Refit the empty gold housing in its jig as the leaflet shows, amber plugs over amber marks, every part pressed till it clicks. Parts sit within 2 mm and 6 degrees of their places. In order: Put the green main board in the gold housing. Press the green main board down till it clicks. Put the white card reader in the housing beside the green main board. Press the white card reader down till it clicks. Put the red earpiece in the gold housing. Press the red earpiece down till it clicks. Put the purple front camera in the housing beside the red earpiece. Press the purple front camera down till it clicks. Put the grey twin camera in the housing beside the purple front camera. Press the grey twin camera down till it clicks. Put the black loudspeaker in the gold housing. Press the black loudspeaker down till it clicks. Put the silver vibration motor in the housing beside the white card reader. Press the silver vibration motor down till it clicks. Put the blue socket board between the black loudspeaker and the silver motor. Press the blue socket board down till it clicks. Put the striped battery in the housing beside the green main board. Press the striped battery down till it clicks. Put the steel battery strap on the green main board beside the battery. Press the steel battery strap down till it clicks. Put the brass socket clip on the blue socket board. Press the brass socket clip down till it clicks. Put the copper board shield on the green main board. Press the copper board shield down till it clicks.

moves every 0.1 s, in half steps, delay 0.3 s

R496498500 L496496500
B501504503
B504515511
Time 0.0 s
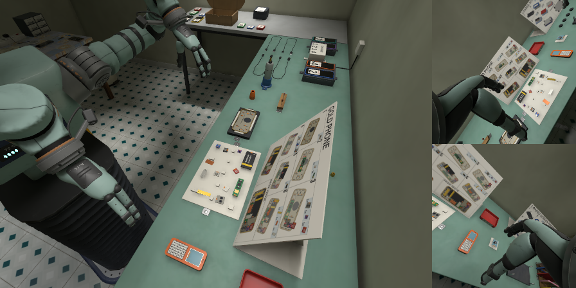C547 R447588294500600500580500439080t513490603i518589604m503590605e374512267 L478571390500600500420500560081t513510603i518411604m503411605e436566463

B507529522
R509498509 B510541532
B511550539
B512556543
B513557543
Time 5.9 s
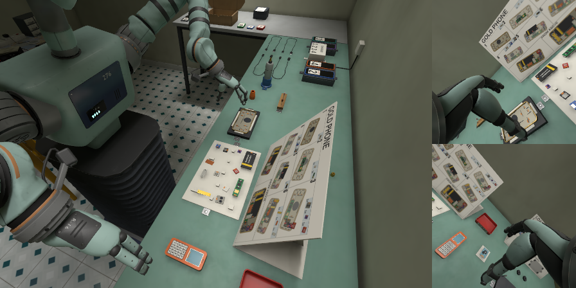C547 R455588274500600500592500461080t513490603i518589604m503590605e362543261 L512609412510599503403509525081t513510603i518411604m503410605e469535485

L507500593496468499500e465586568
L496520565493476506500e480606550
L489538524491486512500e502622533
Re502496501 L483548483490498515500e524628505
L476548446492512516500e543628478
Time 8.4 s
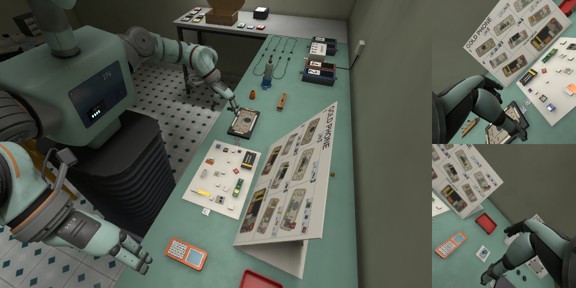C547 R455588273500600500592500461080t513490603i518589604m503590605e362543261 L503617398500600500408500539062t513510603i514411604m504460576e484601476

Lt500499500i500501500
L498498495t500494501i500506501m500500499
L501498487t500491499i499511497
L506496462t500488494i500515489
L510496429t500487488i500513487
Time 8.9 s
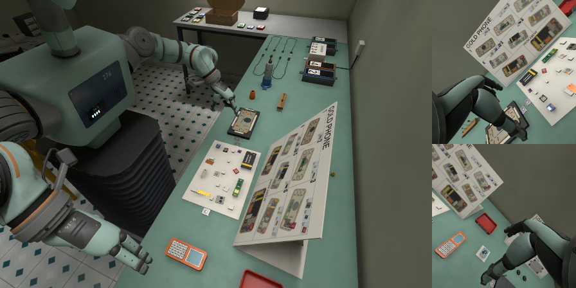C547 R455588274500600500592500461080t513490603i518589604m503590605e362543261 L503617397500600500408500539058t513509604i513413604m505463563e485602476

L513502404t500489488i501510490e537512399
L515508394t500489492i500510496e526520390
L516520392t501489496i501508499e512528391
L515534394t500498499i500501499
L514548398t500500499i500501500
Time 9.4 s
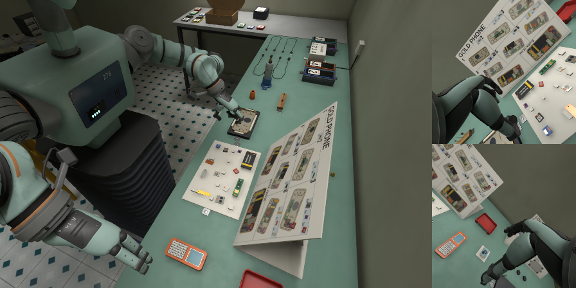C547 R455588273500600500592500461080t513490603i518589604m503590605e362543261 L506618377499600500408499539029t513490592i513434592m505463562e493603455

L514554403t500498500i500502500
L514558415
L511560427
L508556445t500500499i500502499
L506550462t500500499i500501500
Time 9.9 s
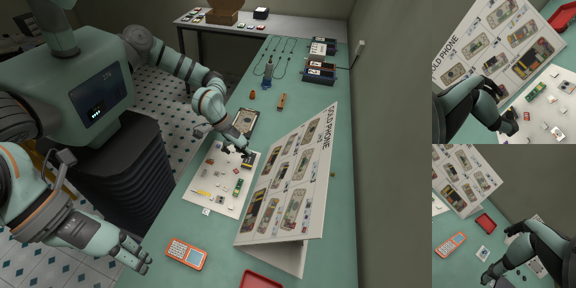C547 R455588273500600500592500461080t513490603i518589604m503590605e362543261 L511632349499600501408499539021t513484591i514439592m505463562e491610430

L502538479t500499500i500501500
L501522492t500496499i500503499m500500499
Lt500499500i500499500
L499500502t500499500m500500501
Lm500500501
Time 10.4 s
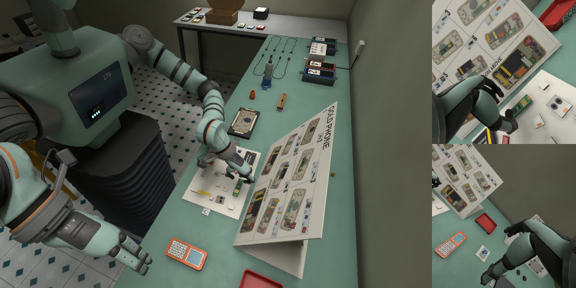C547 R455588273500600500592500461080t513490603i518589604m503590605e362543261 L513644339500600500408499539017t514482590i514441591m505463562e488613422

hold
L499498504
L499504504
L500514504
L500522504
L499526504500502500500
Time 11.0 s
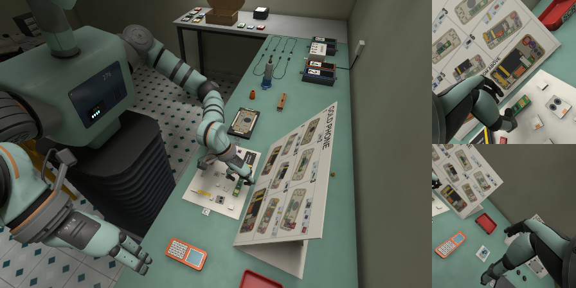C547 R455588273500600500592500461080t513490603i518589604m503590605e362543261 L513645339500600500408500539017t513481590i514440591m505463563e487613423

L499524504
L499520502
L499512502
L499506502
hold
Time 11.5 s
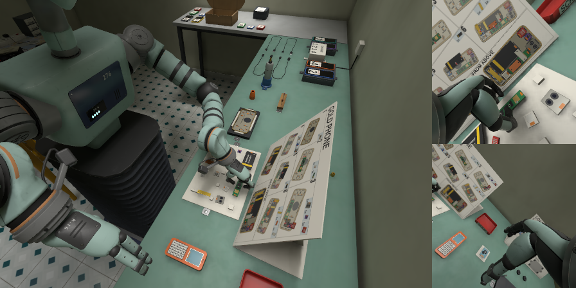C547 R455588273500600500592500461080t513490603i518589604m503590605e362543261 L513652340500600500408499540017t513481590i514440591m505463563e486616424

hold
Lt500499500i500501500
Lt501495500i500505500
hold
Li501505500
Li500505500
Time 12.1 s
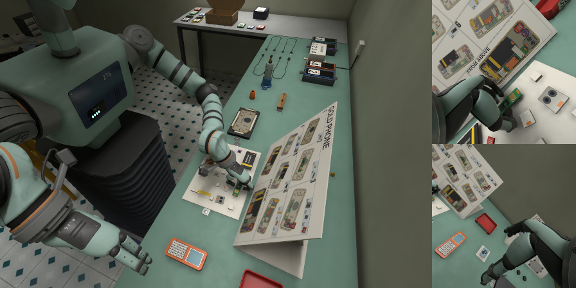C547 R455588273500600500592500461080t513490603i518589604m503590605e362543261 L513654339500600500408500540015t514480590i514441591m505463563e486616424

Lt500499500i500505500
Lt500498500i500505500
Lt500497500i500505500
Lt500500499i500501499
Lt500498498i500503498m500500498
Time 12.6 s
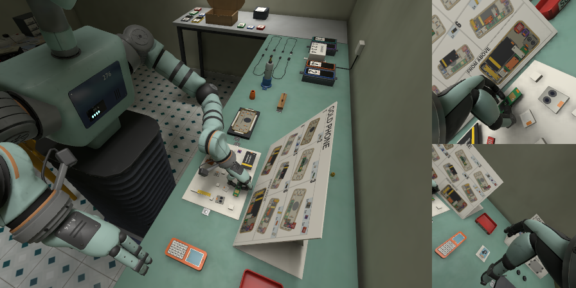C547 R455588273500600500592500461080t513490603i518589604m503590605e362543261 L513653339500600500408500540008t514476591i515448592m505463563e486616424

Li501503498m500500497
L499492504t501496499i501504499
L499486504t501496499i501505498m500500497
L499474508t501495498i501506497m500500497
L501460520t500494498i501507497e512486513
L503460553t500493497m500500497e515490544
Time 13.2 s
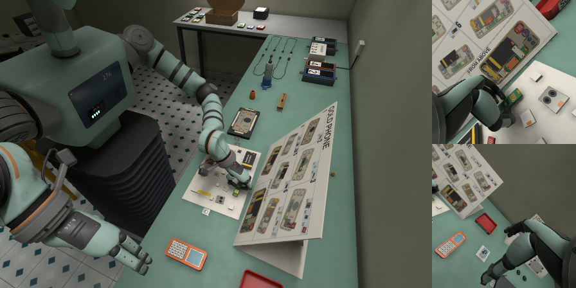C547 R455588273500600500592500461080t513490603i518589604m503590605e362543261 L513653340500600500408500540007t515476590i515448592m505463560e486616424

L508472591e511498582
L511486616e504500607
L512494629m500500498e496496621
L513498634e488488626
L511498631e479480625
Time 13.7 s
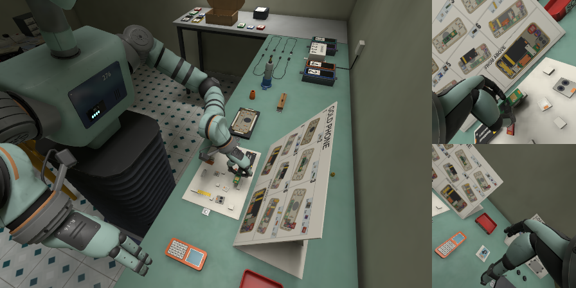C547 R455588273500600501592500461080t513490603i518589604m503590605e362543261 L514645354500600500408500540007t515476591i515449592m506463556e489614441

L513498634m500499498e471468626
L513500634502498501500e461458622
L510498628
L511498622
L510500607
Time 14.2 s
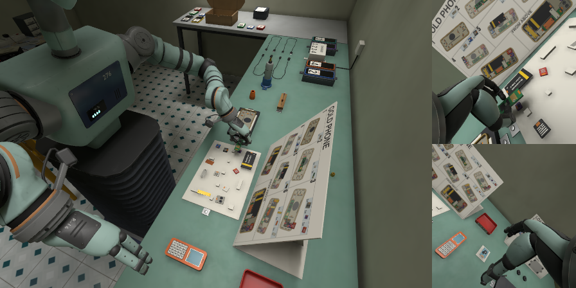C547 R455588273500600500592500461080t513490603i518589604m503590605e362543261 L518645389500600499408500540008t515476591i515449592m506463553e481607476

L508502589
L506506569
L505512549
L502512529
L501508515
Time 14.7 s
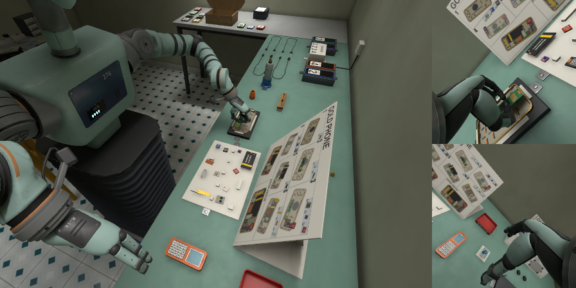C547 R455588274500600500592500461080t513490603i518589604m503590605e362543261 L521646419500600500408500539008t514476591i515449592m506462553e469593497

L500502506
hold
hold
hold
hold
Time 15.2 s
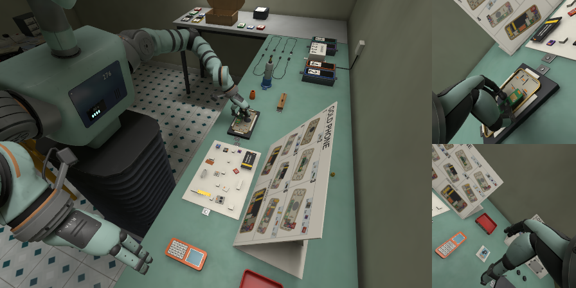C547 R455588274500600500592500461080t513490603i518589604m503590605e362543261 L522648424500600500408500539008t514476591i515449592m506462553e467591499

hold
L498498499
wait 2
L497502501496496500500
L496506500490494503500
L498506499492496503500
L498506499495498502500
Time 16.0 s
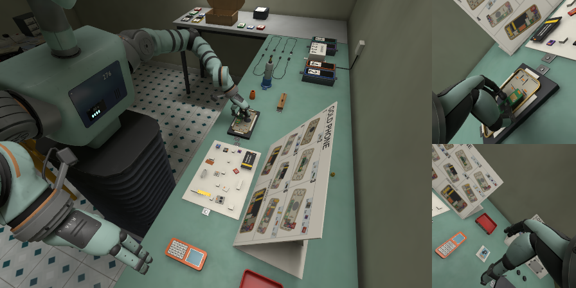C547 R455588274500600500592500461080t513490603i518589604m503590605e362543261 L521649424499600499407500538008t514476591i515449592m506462553e467592499

hold
hold
hold
L499498502t500496498i500504498
Lt500499500i500501500
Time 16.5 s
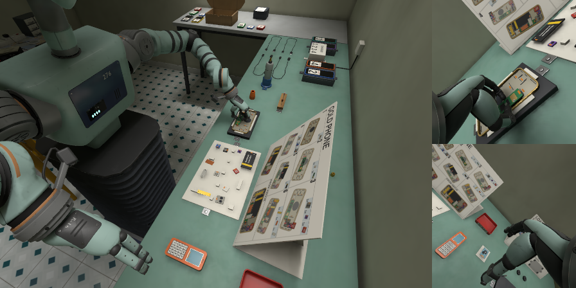C547 R455588274500600500592500461080t513490603i518589604m503590605e362543261 L521651424498600494407500536008t514476591i515449592m506462553e466593500

Lt500501500i500499500
Lt500502500i500498500
Lt500503500i500497500
Li500495500m500501504
Lt500501500m500502506
Lm500501507
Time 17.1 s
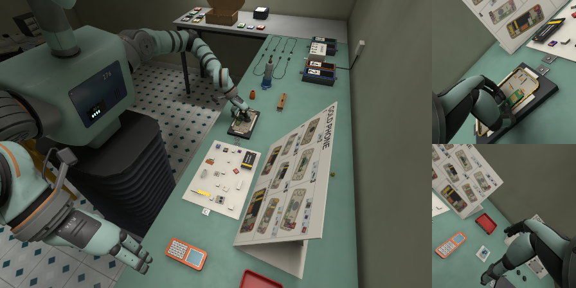C547 R455588274500600500592500461080t513490603i518589604m503590605e362543261 L521651424498600494407500536010t514477591i515448592m506462553e466593500

L497496501503500499500m500500505
L499494502510500495500m500499504
L499494502510500495500
hold
hold
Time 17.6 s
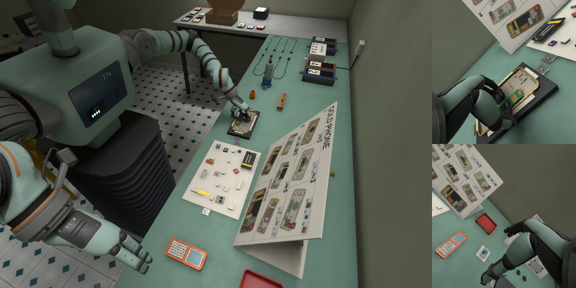C547 R455588274500600500592500461080t513490603i518589604m503590605e362543261 L521651424498600496407500536013t514479591i515443592m506464560e466593499

Lt500497500i500503500
Lt500495500i500506500
hold
Li500506500
Lt500498500i500506500
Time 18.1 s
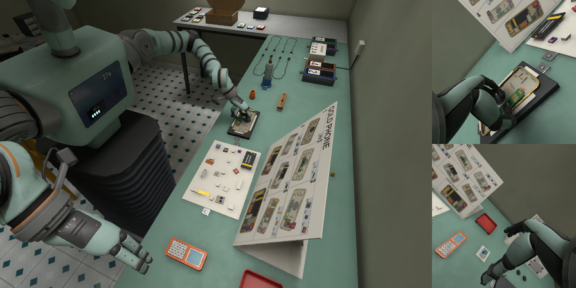C547 R455588274500600500592500461080t513490603i518589604m503590605e362543261 L521650424500600500407500536010t514476591i515446592m506463562e467593499

Li501506500
Lt500498499i501506499
Lt500497500i501505499
Lt500496500
Lt500496500
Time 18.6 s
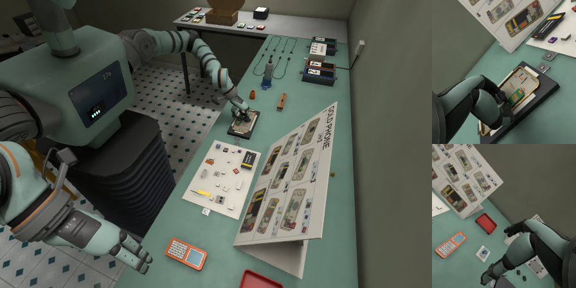C547 R455588274500600500592500461080t513490603i518589604m503590605e362543261 L521650424500600500407500536001t514473591i516454592m506463562e467593499

Lt500495500
L499502502t500495500
L501506503t500495500
L501504503t500499499i500502499
L499504502t501498498i501503498m500500498
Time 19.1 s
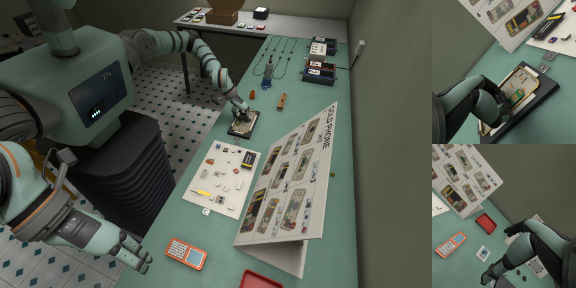C547 R455588274500600500592500461080t513490603i518589604m503590605e362543261 L522651424500600500407500536000t514467591i516457592m506463562e467594499

L499506502m500500497
L499510502i500503499
L497514501m500500498
L497518503m500500498
hold
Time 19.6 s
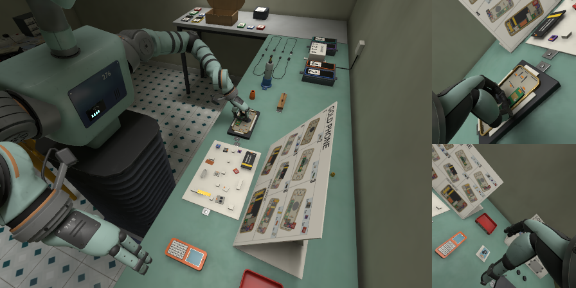C547 R455588274500600500592500461080t513490603i518589604m503590605e362543261 L522652425500600500407500536000t515467590i517458590m506463559e466594499

hold
L499508504
L499500504
L499494504
L499488504
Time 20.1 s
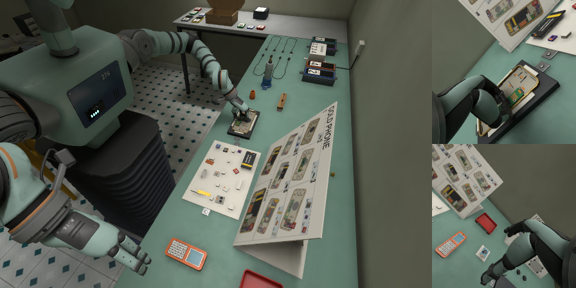C547 R455588273500600500592500461080t513490603i518589604m503590605e362543261 L522652424500600500407500536000t514467589i516458590m506463557e466595499

L497488501
hold
hold
L497496501
L498496499t500498499
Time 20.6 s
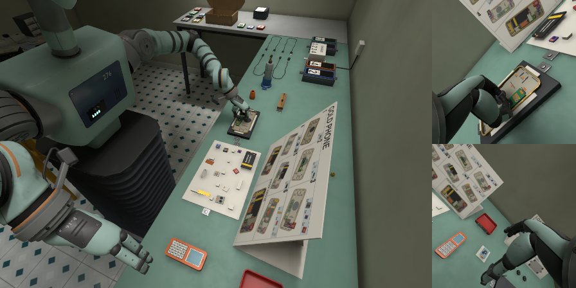C547 R455588274500600500592500461080t513490603i518589604m503590605e362543261 L522650425500600500407500536000t515467590i516458591m506463557e467593499

L497492492500506500500t500502500i500497500m500500501
L493488480500514500500t500509502i499488501m500501503
L486478447500530500500t500513500i498483500
L479472417500546500500t499512500i498485500m500501503
L475476398500556500500m500500503
L474482391500558500500
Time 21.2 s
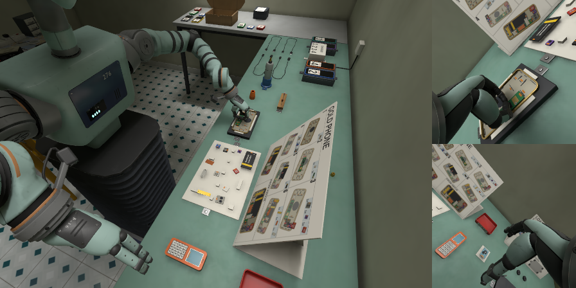C547 R455588274500600500592500461080t513490603i518589604m503590605e362543261 L521649421500600500410500543001t514471591i516452592m506464559e469593497

L471490386498560499500
L471496386497560501500
L471496388499560502500
L471496388500560500500
L472496389498560499500
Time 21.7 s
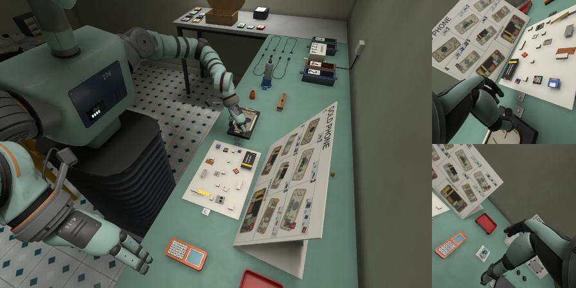C547 R455588274500600500592500461080t513490603i518589604m503590605e362543261 L514645392500600500445500583017t513481591i514440591m506464563e482601480

L472496389497560501500
L473498393498560499500
L474498400498560499500
L477498416500558500500e508506391
L480498430500556500500
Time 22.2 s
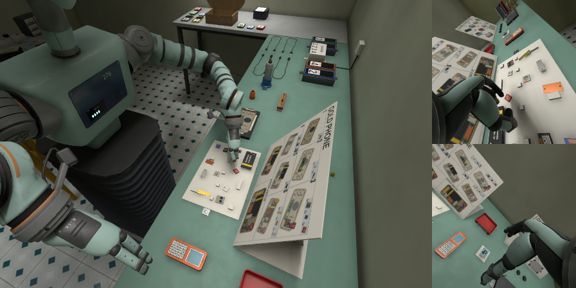C547 R455588273500600500592500461080t513490603i518589604m503590605e362543261 L507645361500600500499500600017t513481591i514440591m506464563e493604452

L485502449498548499500
L490504466498536499500
L494502483498522499500
L498500495498512499500
hold
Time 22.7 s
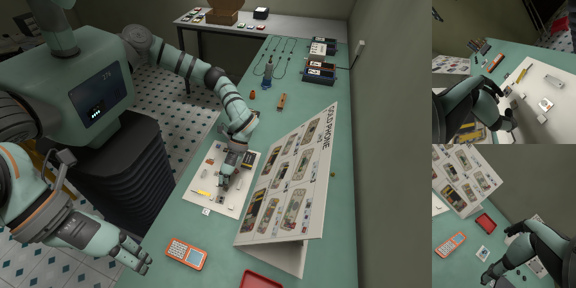C547 R455588273500600500592500461080t513490603i518589604m503590605e362543261 L502646341500600500548500588017t513481591i514440591m506464563e494604428

L499498502
hold
hold
hold
hold
hold
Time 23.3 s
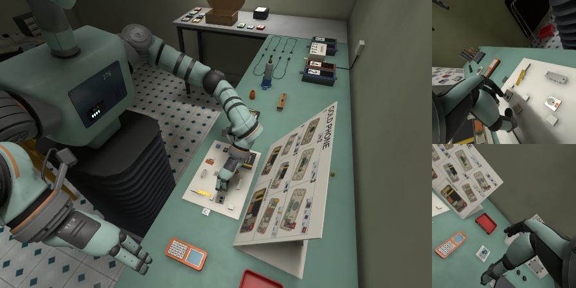C547 R455588273500600500592500461080t513490603i518589604m503590605e361543261 L502646339500600500555500583017t513481591i514440591m506464563e493604425

L500496506
hold
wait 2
L497508501
L498520499500502500500
L500526500
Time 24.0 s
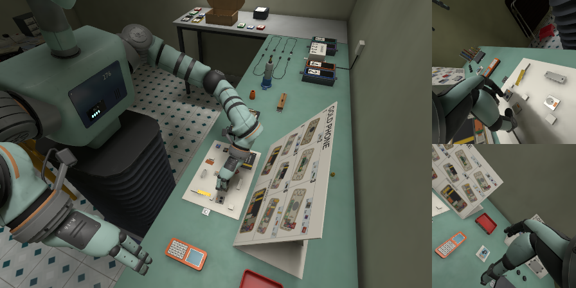C547 R455588273500600500592500461080t513490603i518589604m503590605e361543261 L502646339500600500555500583017t513481591i514440591m506464563e493604426

L499526502
L499522504
L499518504
L499512502
L499504502
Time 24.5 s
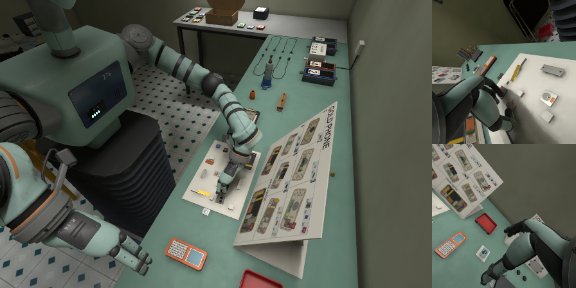C547 R455588273500600500592500461080t513490603i518589604m503590605e362543261 L502653339499600500556500583017t513481591i514440591m506464563e491607425

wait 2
Lt501497500i500503500
Lt501495500i500505500
hold
Li501505500
Li500505500
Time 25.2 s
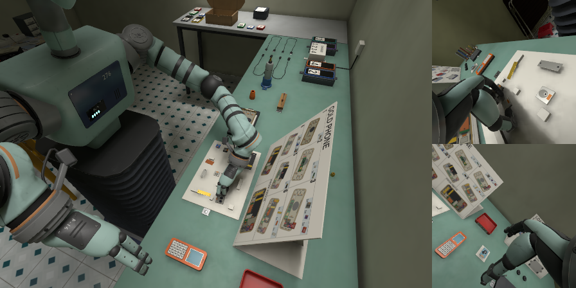C547 R455588273500600500592500461080t513490603i518589604m503590605e361543261 L502655339500600500556500583015t514480591i514441591m506464563e491608424

Lt500499500i500505500
Lt500498500i500505500
Lt500499500i500501500
Lt500499499i500502499m500500499
Lt501497498i501503498m500500498
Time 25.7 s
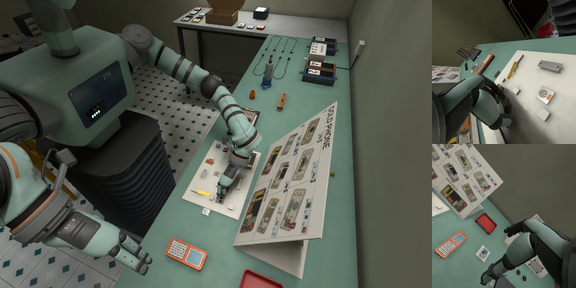C547 R455588273500600500592500461080t513490603i518589604m503590605e362543261 L502655339500600500556500583008t514476591i515448592m506464563e491608424

Lm500500497
Lt501496498i501505498
Lt500495498i501506498m500500497
Lm500500497
Lt500494498i501507497
Lm500500497
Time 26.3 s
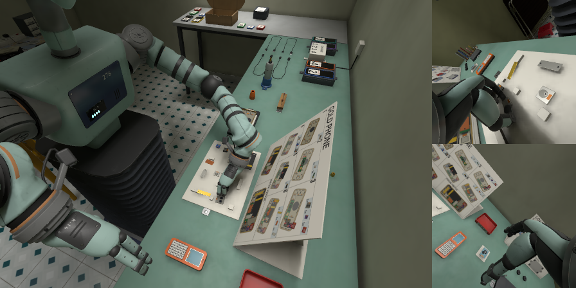C547 R455588273500600500592500461080t513490603i518589604m503590605e362543261 L502655339500600500556500583007t515476590i515448592m506464560e491608424

L499494502
L499488502
L499476502t501493497m500500498
L499466504
L499462513500494500500
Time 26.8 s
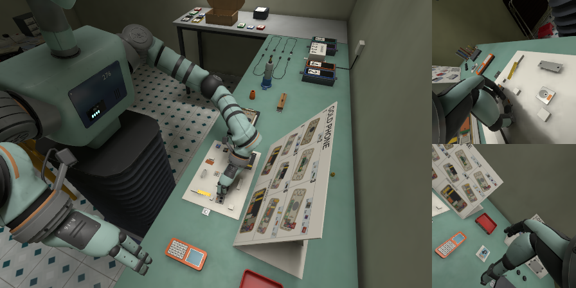C547 R455588273500600500592500461080t513490603i518589604m503590605e362543261 L502655339500600500556500583007t515476591i515449592m506464556e491608424

L504464527500486500500m500499499
L515472561500470500500
L523482597500454500500
L527490618500446500500
L530496627499444502500
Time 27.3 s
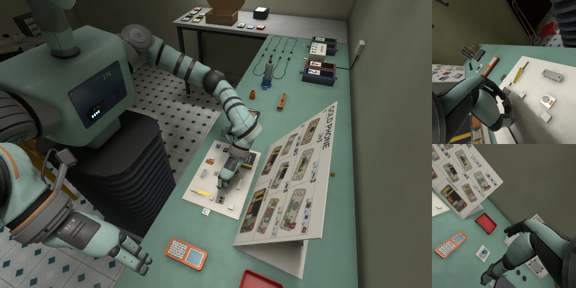C547 R455588273500600500592500461080t513490603i518589604m503590605e362543261 L503646343500600500549500587007t515476591i515449592m506463554e494605434

L530498627499444502500
L531500626502442501500
L531500626502442501500
L529498625500442500500
L529498625500442500500
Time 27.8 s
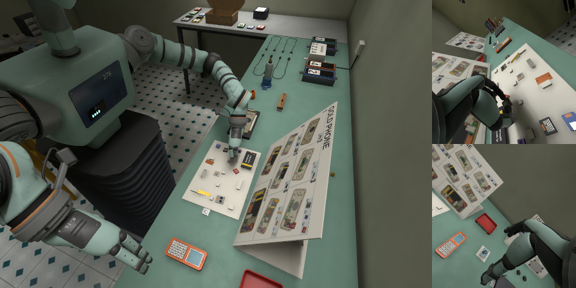C547 R455588274500600500592500461080t513490603i518589604m503590605e361543261 L511645376500600500498500600008t515476591i515449592m506463553e488601471

L531498626502442501500e443458581
L528498620502442501500
L528498611500442500500
L524500597500442500500
L520504581502446501500
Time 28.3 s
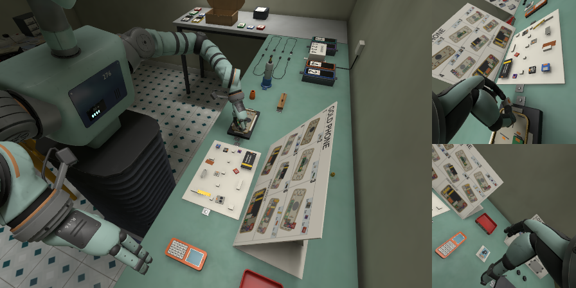C547 R455588274500600500592500461080t513490603i518589604m503590605e362543261 L520645410500600500445500583008t515476591i515449592m506463553e472589496

L514510559503454499500
L509514542501462498500
L506510524500476500500
L501504509500488500500
L499502504
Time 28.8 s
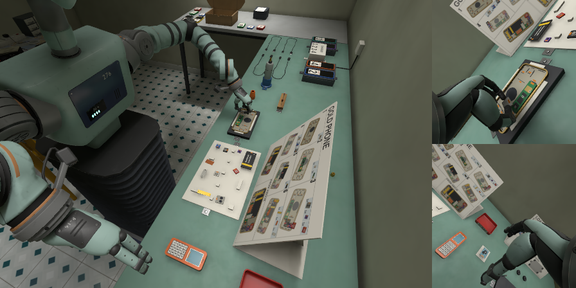C547 R455588274500600500592500461080t513490603i518589604m503590605e362543261 L525647433500600500412500547008t515476591i515449592m506463553e464583503

hold
hold
hold
hold
hold
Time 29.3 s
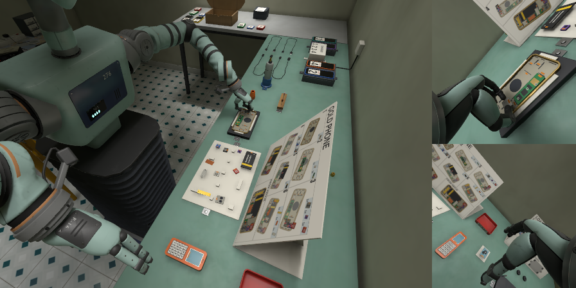C547 R455588274500600500592500461080t513490603i518589604m503590605e362543261 L526648435500600500408500540008t515476591i515449592m506463553e464584503

L497496497
hold
hold
L497498501
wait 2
L497502501500498500500
L499506502
L499508502
L498508499
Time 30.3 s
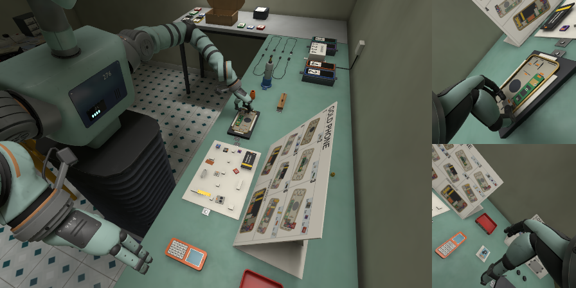C547 R455588274500600500592500461080t513490603i518589604m503590605e362543261 L526649435500600500408500540008t515476591i515449592m506463553e464584503

hold
hold
hold
Lt500496499i500503499
Lt500500499i500501500
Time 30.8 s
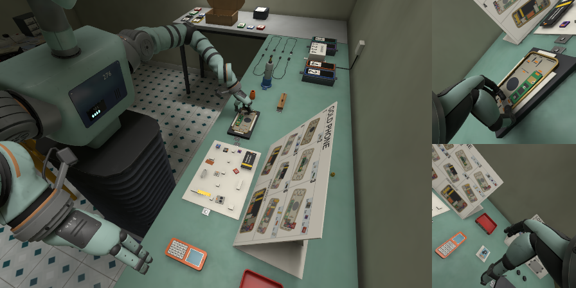C547 R455588274500600500592500461080t513490603i518589604m503590605e362543261 L526651435500600500408500539008t515476591i515449592m506463553e464586503

Lt500501500i500499500
Lt500502500i500498500
Lt500503500i500497499
Li500495500m500501504
Lt500501500m500501506
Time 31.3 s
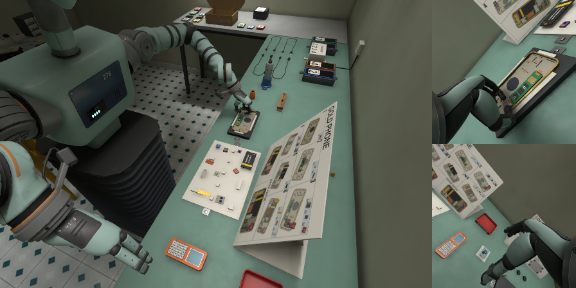C547 R455588274500600500592500461080t513490603i518589604m503590605e362543261 L526651435500600500408500539009t515477591i515448592m506463553e464586503

Lm500501506
L499496502i499499500m500500505
L500494504
L500494504t500499500
Lm499499501
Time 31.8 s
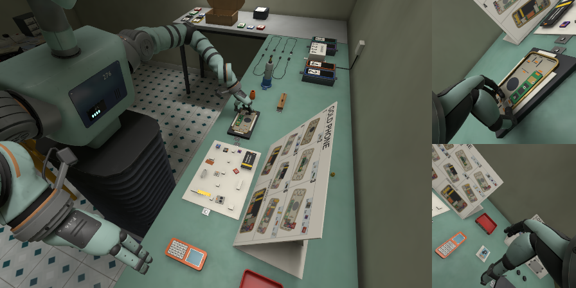C547 R455588274500600500592500461080t513490603i518589604m503590605e362543261 L526651435500600500408500539013t515479591i515443592m506464560e464586503

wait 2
Lt500495500i501505500m500500501
hold
Li501505500
Li500505500
Li500505500
